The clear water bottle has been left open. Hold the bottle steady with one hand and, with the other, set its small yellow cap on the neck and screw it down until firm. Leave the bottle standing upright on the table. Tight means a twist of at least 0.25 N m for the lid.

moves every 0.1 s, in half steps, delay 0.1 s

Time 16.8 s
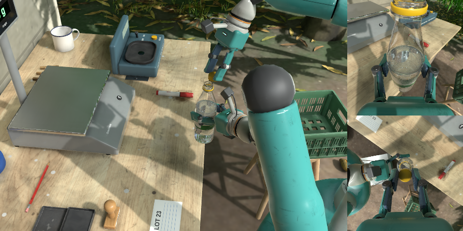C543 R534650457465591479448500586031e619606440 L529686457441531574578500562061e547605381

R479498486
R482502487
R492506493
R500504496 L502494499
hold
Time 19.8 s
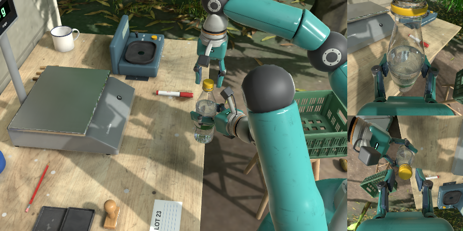C543 R530655455500600500401500517046e596618434 L529685457441531574578500562061e547605380

R501496497500402500500
R502496499500402500500
R502498499500400500500
R501498497500400500500
R501496497500402500500
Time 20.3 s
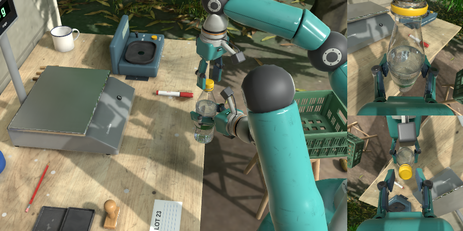C543 R530655455500600500429500430046e596618434 L529685457441531574578500563061e547605380

R502496499500402500500
R502498499500400500500
R500498500500400500500
R499496498500402500500
R501498497500402500500
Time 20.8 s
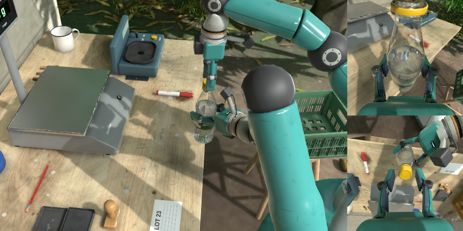C543 R530655455500600500515500401046e596618434 L529685457441531574578500563061e547605380

R501498497500400500500
R502496499500400500500
R502496499500400500500
R502498499500402500500
R502498499500402500500
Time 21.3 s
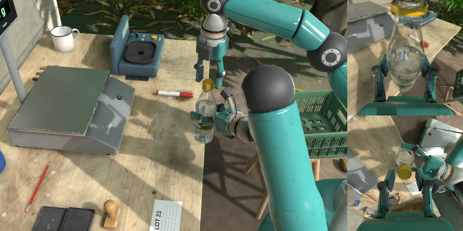C543 R530655455500600500589500455046e595618434 L529685457441531574578500563061e547605380

R501496497501400502500
R501496497501400502500
R502496499500402500500
R502498499500402500500
R500498500500400500500
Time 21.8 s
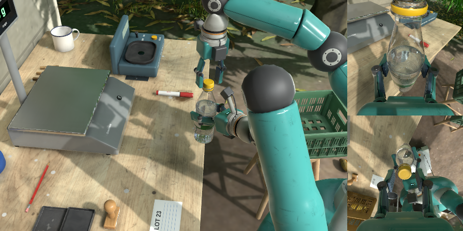C543 R530655455500600500589500546046e596618434 L529685457441531574578500562061e547605380

R502496499500408500500
R501496497500444500500
R501496497500480500472
R501500497
R502502499
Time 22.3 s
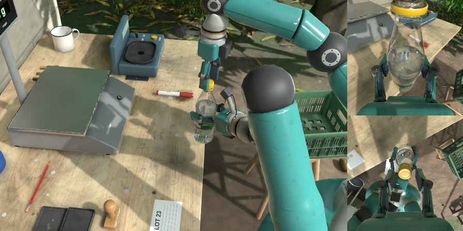C543 R530655455500600500552500585046e595618434 L529685457441531574578500563061e547605380

hold
hold
hold
R502498499500514500500
R502498499500540500500
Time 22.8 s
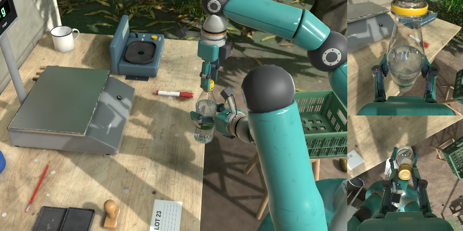C543 R530656455500600500554500584030e596618434 L529685457441531574578500562061e547605380

R502500499500566500500
R499500498502582499500
R500500500502590499500
R502500499500594500500
R502498499501594502500
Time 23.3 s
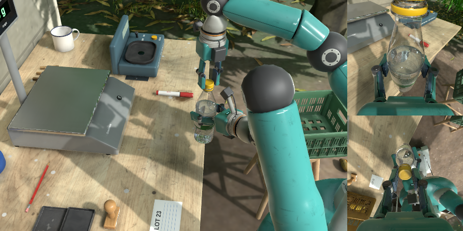C543 R530656455500600499596500529030e596618434 L529686457441531574578500562061e547605381

R502498499502592499500
R502500499502594499500
R500500500500594500500
R502500499500594500500
R502498499502594499500
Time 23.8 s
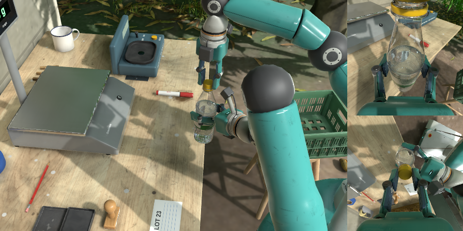C543 R530656455500600499583500444030e596618434 L529686457441531574578500562061e547605381

R502498499502592499500
R502500499500592500500
R503500501500594500500
R502500499500594500500
R502500499502594499500
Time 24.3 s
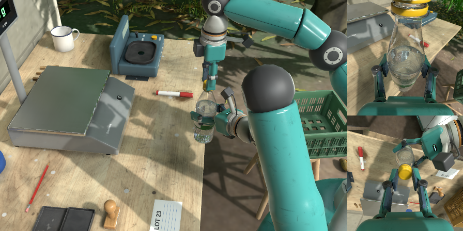C543 R530656455499600499509499400030e597617434 L529686457441531574578500562061e547605381

R502498499502594499500
R502500499500594500500
R502500499500592500500
R502500499499592498500
R502498499499594498500
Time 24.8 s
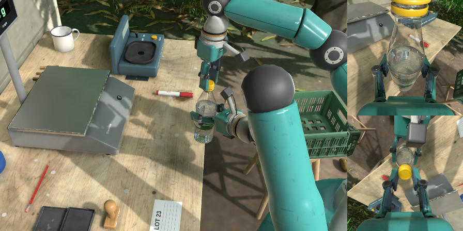C543 R530656455499600500428499430030e597617434 L529686457441531574578500562061e547605381

R501500497500594500500
R503500496502592499500
R503500496499592498500
R501500497499588498500
R502500499500582500500
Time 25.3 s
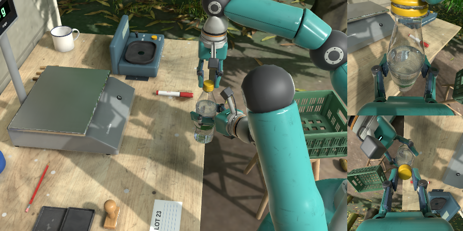C543 R530657455500600500400500503030e597617434 L529686457441531574578500562061e547605381

R501498497500572500500
R501498497500566500500
R501500497500550500500
R501500497500528500500
R500498500500518500500
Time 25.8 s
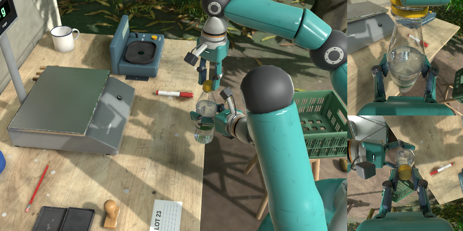C543 R531657455500600500422500562030e597617434 L529686457442531575579500561061e547605380

R500498500500516500500
R500500500500514500500
R500498500501514502500
R501498497501510502500
hold
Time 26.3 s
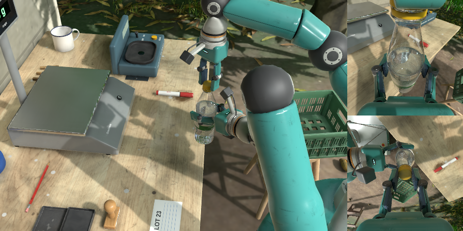C543 R530657455500600500430500571030e596618434 L529685457441531575579500562061e547605380

hold
R500496500500502500500
hold
hold
hold
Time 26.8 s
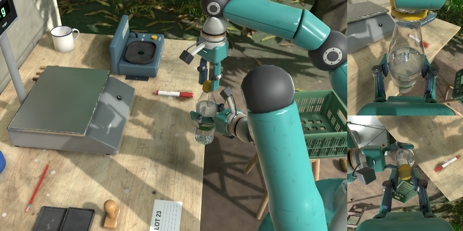C543 R530657455501600500430500572030e596618434 L529685457441531575578500562061e547605380

R501498497501504502500
R501498497501510502500 L501496497501498502490
R499496498500514500500
R500496500500516500500 L502496499500496500500
R500498500501516502500
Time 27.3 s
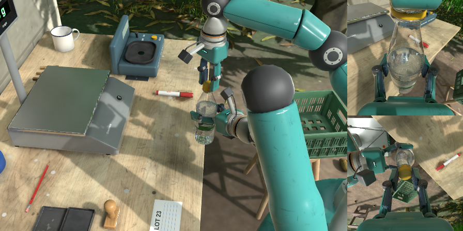C543 R530657455501600500435500576030e596618434 L529685457441530575578500562060e547605381

R502496499
hold
R499496498500504500500
R500496500
hold
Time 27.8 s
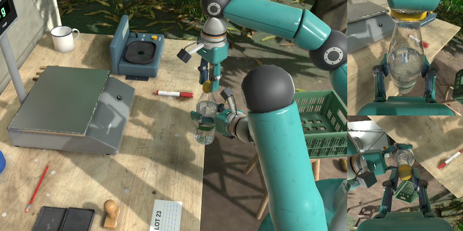C543 R530657455501600500439500579030e597617434 L529685457441531575578499562059e547605381

R502496499501504502520
R502494499
R499492498
hold
R502494499
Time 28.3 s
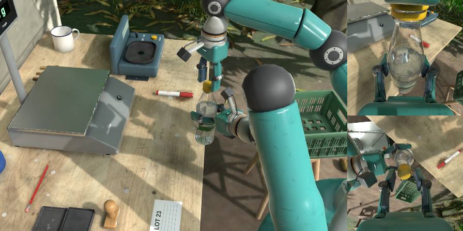C543 R530657455500600500440500580048e597617434 L529686457440531574577500563059e548605381

R507480496 L501494497500502500500
R511462495 L498494496
R520446490 L485494488500496500500
R527440486 L469492475500488500500
R527444486 L451492462500482500500
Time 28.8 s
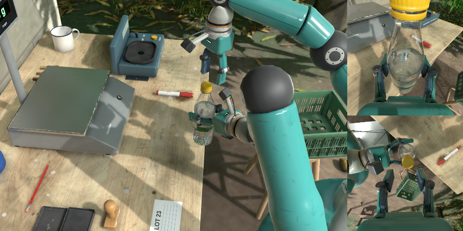C543 R533648454500600500440500580050e597617433 L526685456438531572576500565059e547605380

R523458488 L437494451500478500500
R514476493 L429496449500474500500
L426496448500472500500
L425496446500474500500
L424494444500474500500
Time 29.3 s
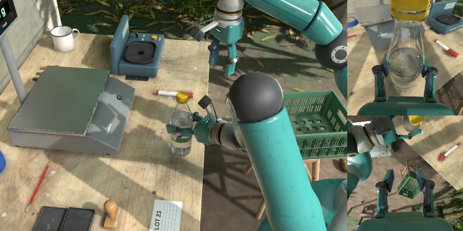C543 R537641452500600500440500580050e598615431 L508685443424531557560500580059e541605375

L426494443500472500500
L427496445500472500500
L427496445501472502500
L427496445500474500500
L429498444500474500500
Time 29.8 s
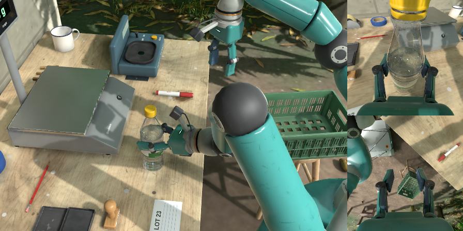C543 R537641452500600500440500580050e598615431 L486685427412531535537500593059e533606368

L430498446500474500500
L435500452500476500500
L442500458500478500500
L454502463500482500500
L464504469500486500500
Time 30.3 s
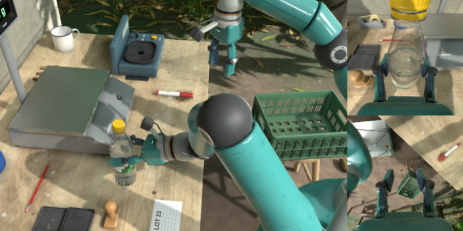C543 R537641452500600500440500580050e598615431 L468686414406531515516500599059e527609364

L476508479500490500500
L487512488501494502500
L495510496
hold
L504498498
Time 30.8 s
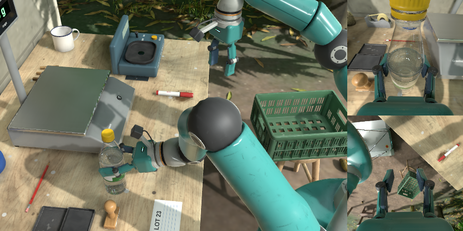C543 R537641452500600500440500580050e598615431 L462690410405530509509500600059e523612365

L504498498
L502498499499500498500
hold
hold
L504498498500500500536
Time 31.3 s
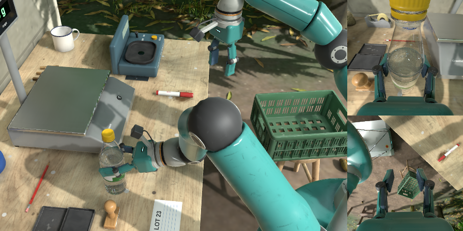C543 R537641452500600500440500580050e598615431 L463690410405530509509500600059e523612365

L505498497
hold
L506498499
L519496497
L536492495
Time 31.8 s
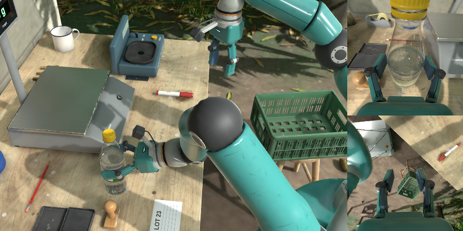C543 R537641452500600500440500580050e598615431 L464690410405530509509500600084e523612365

L555488494
L571486493
L572486492
L566486493
L555490494
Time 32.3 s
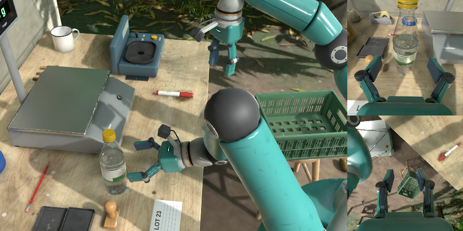C543 R537641452500600500440500580050e598615431 L481687408405530509509500600096e530608367

L543492496
L523494497
hold
hold
hold
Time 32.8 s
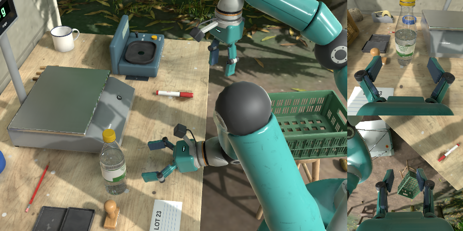C543 R537641452500600500440500580050e598615431 L488686408405530509509500600096e534605368

hold
hold
hold
hold
hold
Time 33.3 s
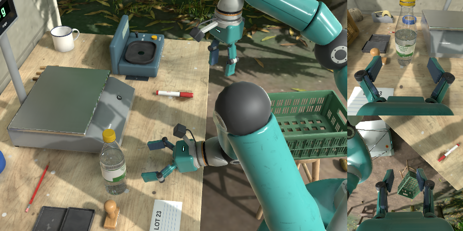C543 R537641452500600500440500580050e598615431 L488686408405530509509500600096e534605368

hold
hold
hold
hold
hold
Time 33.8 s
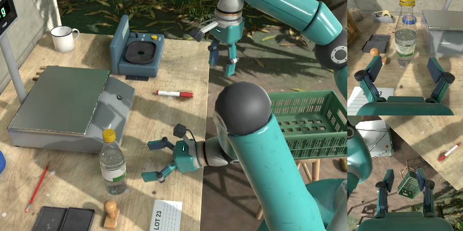C543 R537641452500600500440500580050e598615431 L488686408405530509509500600096e534605368

done
